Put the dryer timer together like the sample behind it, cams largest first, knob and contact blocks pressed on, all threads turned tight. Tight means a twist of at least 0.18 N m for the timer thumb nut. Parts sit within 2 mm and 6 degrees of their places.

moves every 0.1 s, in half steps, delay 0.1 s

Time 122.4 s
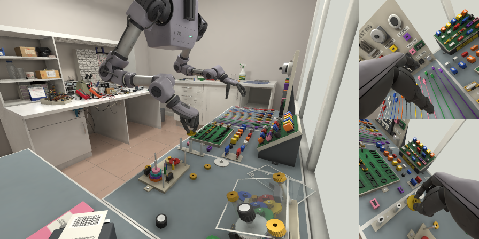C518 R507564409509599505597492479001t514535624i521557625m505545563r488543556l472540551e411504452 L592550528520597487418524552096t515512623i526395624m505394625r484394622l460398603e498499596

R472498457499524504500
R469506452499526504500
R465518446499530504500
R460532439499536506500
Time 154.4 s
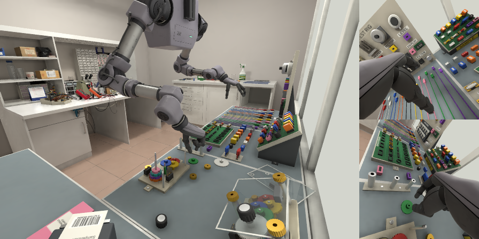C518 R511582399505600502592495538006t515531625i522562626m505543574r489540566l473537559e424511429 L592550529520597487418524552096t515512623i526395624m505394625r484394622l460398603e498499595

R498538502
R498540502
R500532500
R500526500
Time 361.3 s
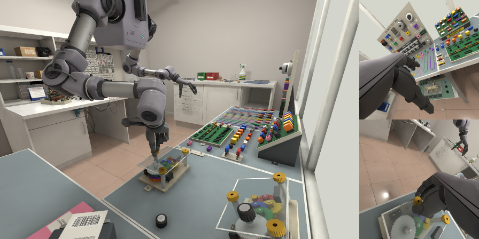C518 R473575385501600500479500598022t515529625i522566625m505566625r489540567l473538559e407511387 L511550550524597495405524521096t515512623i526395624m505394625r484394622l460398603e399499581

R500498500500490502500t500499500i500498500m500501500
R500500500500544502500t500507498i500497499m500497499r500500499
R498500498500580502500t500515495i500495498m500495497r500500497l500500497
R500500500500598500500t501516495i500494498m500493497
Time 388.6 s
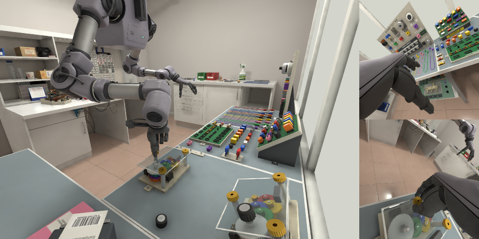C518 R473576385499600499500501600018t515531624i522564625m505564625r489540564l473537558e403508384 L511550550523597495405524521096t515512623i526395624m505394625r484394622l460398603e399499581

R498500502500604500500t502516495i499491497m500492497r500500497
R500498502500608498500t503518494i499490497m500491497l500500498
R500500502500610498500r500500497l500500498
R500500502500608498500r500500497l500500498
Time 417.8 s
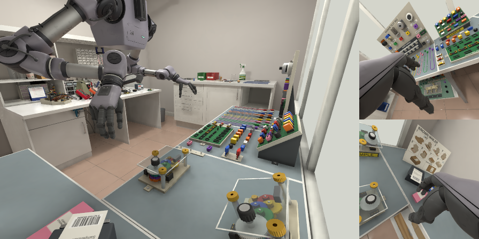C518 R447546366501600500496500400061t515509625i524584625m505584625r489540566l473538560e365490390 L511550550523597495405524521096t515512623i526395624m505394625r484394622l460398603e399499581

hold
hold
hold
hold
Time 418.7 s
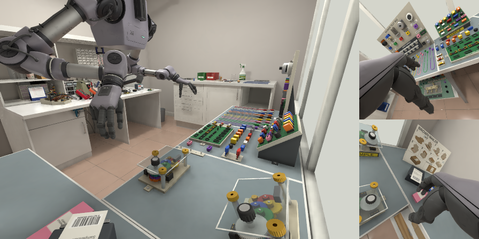C518 R447546366501600500496500400061t515509625i524584625m505584625r489540566l473538560e365490390 L511550550523597495405524521096t515512623i526395624m505394625r484394622l460398603e399499581

done
